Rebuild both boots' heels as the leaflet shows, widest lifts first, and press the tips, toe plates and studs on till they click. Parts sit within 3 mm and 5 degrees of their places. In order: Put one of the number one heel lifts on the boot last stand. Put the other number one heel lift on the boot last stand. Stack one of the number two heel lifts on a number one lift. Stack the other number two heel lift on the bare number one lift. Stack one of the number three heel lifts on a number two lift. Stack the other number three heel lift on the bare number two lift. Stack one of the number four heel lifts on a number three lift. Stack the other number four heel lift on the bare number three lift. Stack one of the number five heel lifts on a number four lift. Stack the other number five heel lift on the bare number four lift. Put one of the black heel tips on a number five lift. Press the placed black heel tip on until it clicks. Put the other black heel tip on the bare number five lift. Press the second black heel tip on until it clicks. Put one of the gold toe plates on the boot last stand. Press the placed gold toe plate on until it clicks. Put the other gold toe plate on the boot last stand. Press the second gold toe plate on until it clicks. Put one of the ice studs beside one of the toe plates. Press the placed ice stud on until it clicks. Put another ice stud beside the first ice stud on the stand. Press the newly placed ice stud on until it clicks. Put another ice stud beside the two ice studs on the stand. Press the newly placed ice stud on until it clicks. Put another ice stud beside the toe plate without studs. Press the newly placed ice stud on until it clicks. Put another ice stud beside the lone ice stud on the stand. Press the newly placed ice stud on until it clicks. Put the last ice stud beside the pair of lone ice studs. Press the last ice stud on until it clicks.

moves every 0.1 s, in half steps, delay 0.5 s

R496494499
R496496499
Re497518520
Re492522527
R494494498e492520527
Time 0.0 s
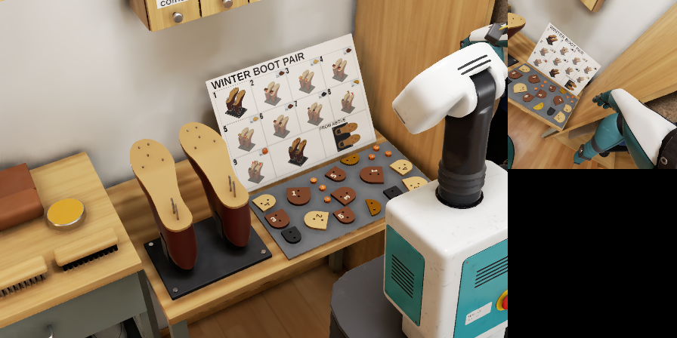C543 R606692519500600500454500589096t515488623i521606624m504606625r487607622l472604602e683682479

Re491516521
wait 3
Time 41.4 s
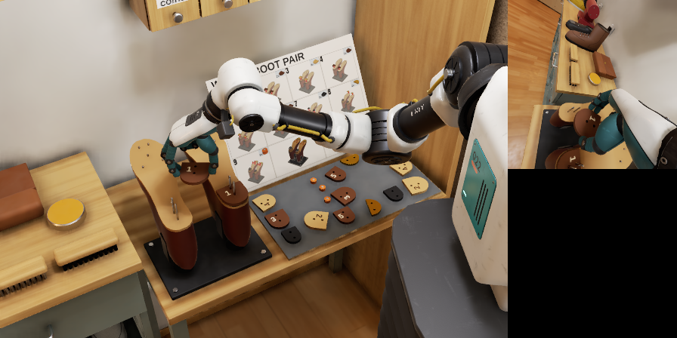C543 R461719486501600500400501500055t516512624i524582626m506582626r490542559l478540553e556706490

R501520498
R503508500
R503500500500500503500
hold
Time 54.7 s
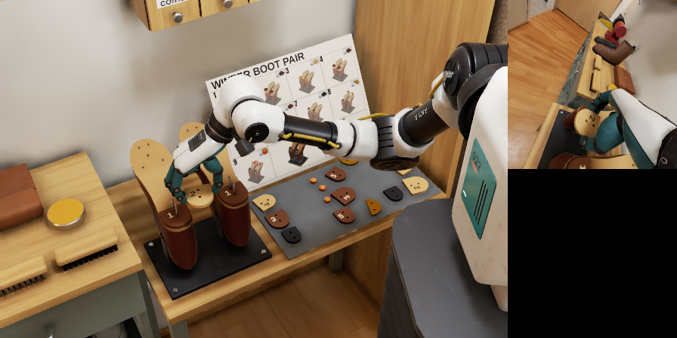C543 R460726479501600501405501468051t514513624i524579625m506580625r490542559l478541554e553706487

R503508500500500500500
hold
hold
hold
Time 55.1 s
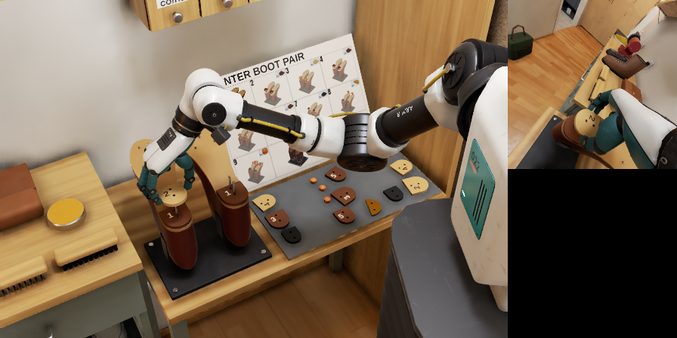C543 R450728481501600500412501453051t514513624i524579625m506580625r490542559l478541554e545704485

hold
hold
R505496497
hold
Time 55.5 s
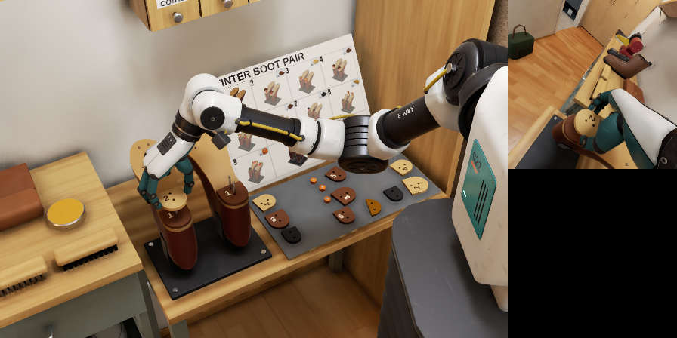C543 R450731481501600500412501453051t515514624i524580625m506580625r490542559l478541554e546705485

R504496498
hold
hold
hold
R502498497
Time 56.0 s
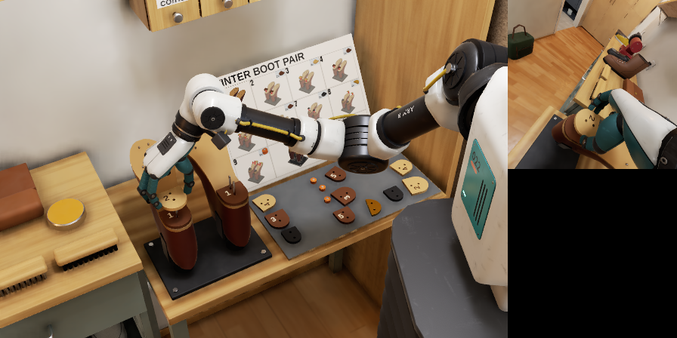C543 R450731481501600500412501453051t515514624i524580625m506580625r490542559l478541554e546705485

R502500497
R501504498
R501504498
R501504498
R502506497
R504514498
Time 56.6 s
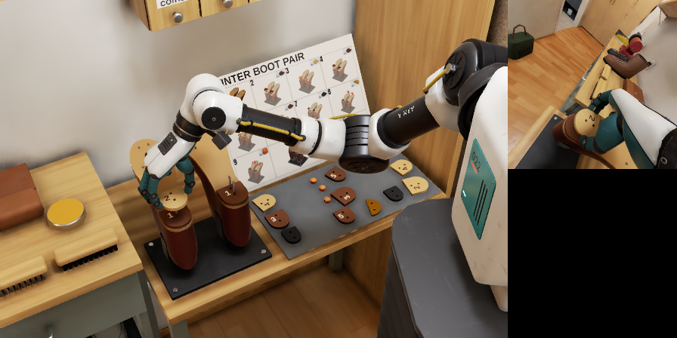C543 R451731481501600500412501453051t515514624i524580625m506580625r490542559l478541554e546705485

R504522498
R501528498
R501530498
R501526498
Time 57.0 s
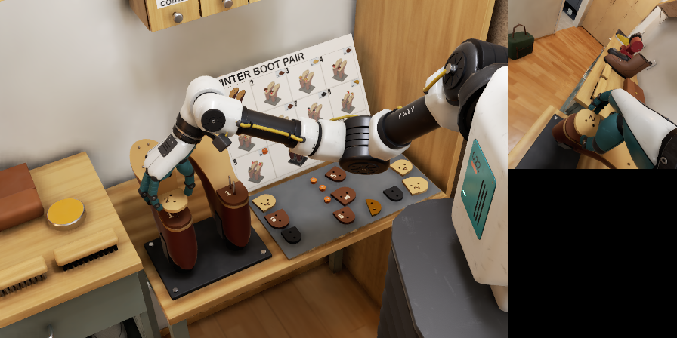C543 R450732481500600500412500453051t515514624i524580625m506580625r490542559l478541554e546705484

R502520497
hold
hold
R501496498
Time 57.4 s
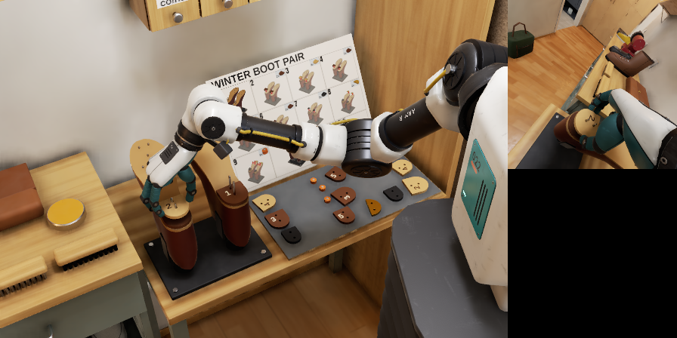C543 R451738481501600500412501453051t515514624i524580625m506580625r490542559l478541554e547707483

hold
hold
Rt501503500i500499500m500498500
Rt500501500i500500501m500499500
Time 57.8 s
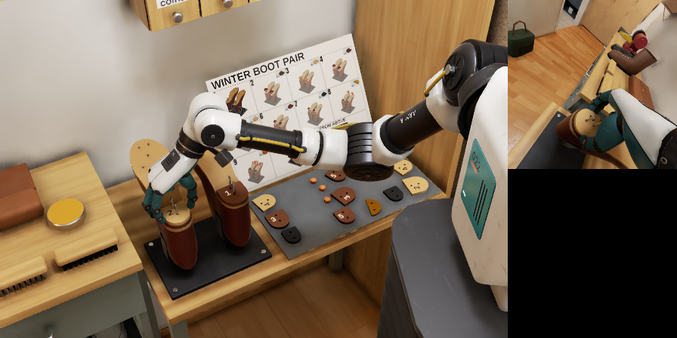C543 R451741481501600500412501453051t515514624i524580625m506580625r490542559l478541554e548707482

Rt500498500i500502500m500502500
Rt500496500i500504500m500504500
Rt500496500m500504500
Rr500500501l500500501
Rr500500502l501499502
Rl501498503
R501486498r500500502l501499503
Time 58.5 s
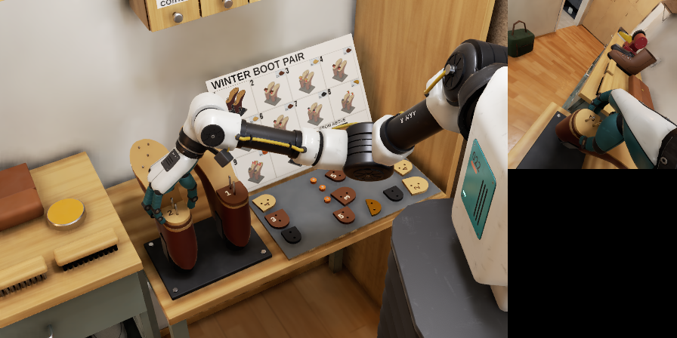C543 R451741481501600500412500453055t515512625i524582626m506582625r490542559l478541554e548707482

R501468498r500500502l501499503
R501446498r500500502l500500502
R502430497r500500502l500500502
R501436496r500500502
R501464498
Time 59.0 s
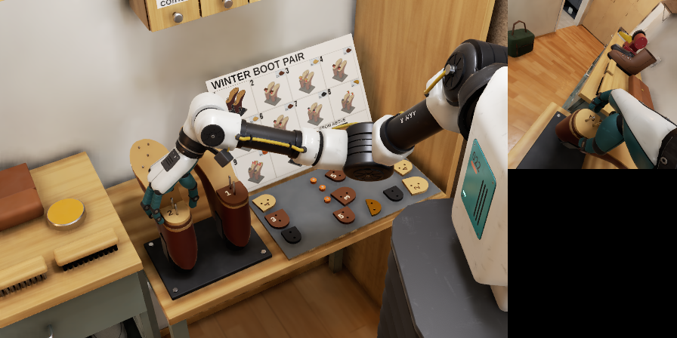C543 R451741481501600500412501453060t515509625i524584626m506585625r490542561l479539556e548707482

hold
R501496498r500499501
hold
hold
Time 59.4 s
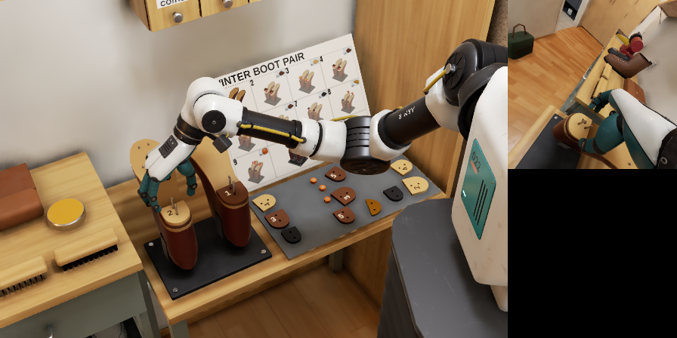C543 R451731481500600500412500453060t515509625i524584626m506585625r490541564l478539559e547705484

Rt500498500i499504500m500495499
Rt500491501i496511501m499479490
Rt500484500i494517500m499465472
Rt500482498i494516498m500466457
Ri495510497m502479464r500500501
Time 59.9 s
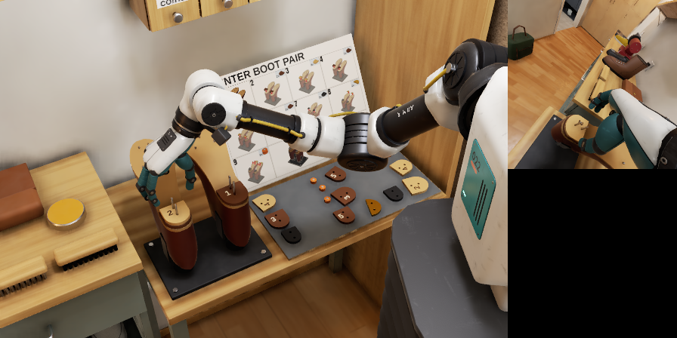C543 R451728481501600500412501453060t515509625i524584626m506585625r490541565l478539559e546704485

Rt500493498m501493480
Rm500498493
Rm500500495
Rm500500495
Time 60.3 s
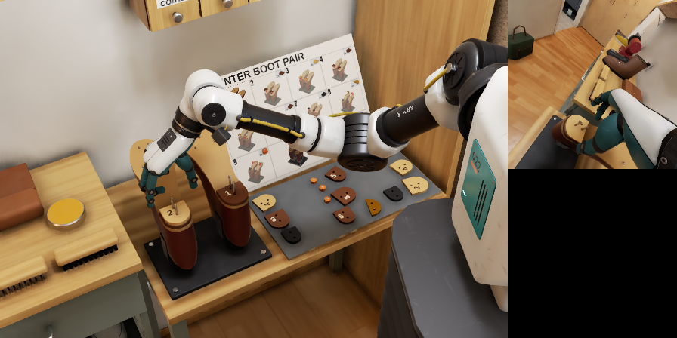C543 R451728481501600500412501453065t515497625i519598626m504556607r490541565l478539559e546704485

hold
Rm500500499
Rt500505501i499497501
R509490505504504501500t500517502i499482502
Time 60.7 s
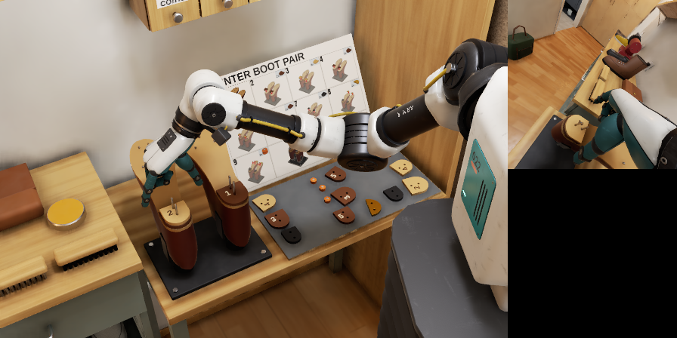C543 R451728481501600500412501453072t515487623i516605624m506543578r490540566l479539559e546704485

R520480513508510499500
R542474534514522496500t500513500i500486500
R564474551515536491500t500509500i500497500
R584484565517550488500t500504500i500496500
R596498569518558487500t500504500i500495500m500500499r500500499
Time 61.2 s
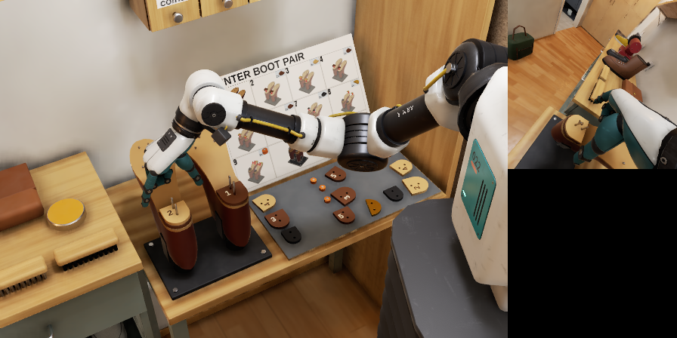C543 R451728481501600500412501453071t515488623i515605624m506543574r490540566l479539559e546704485

R602514568518562487500t500501500i500499500m500501500r500499500
R601524565517564485500t500503500i500498500m500500499
R604534562517566485500t500501500i500501500m500500501
R603542560518566487500
